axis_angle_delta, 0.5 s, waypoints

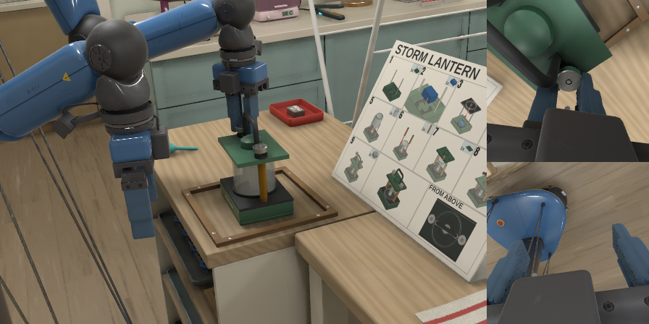R 311 -334 160, 1 0 -100, 0 -100 0, 94. L 483 7 143, 0 1 -100, -78 63 0, 24. Base. Camera 404 -1068 539, 6 91 -40, 99 -10 -8

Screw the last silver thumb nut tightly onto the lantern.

right position: 0.0 0.0 0.0
left position: -0.7 0.2 0.0; rotation: 0.00 0.00 1.00 56.1; gripper: 3.5
base: 0.0 0.0 0.0
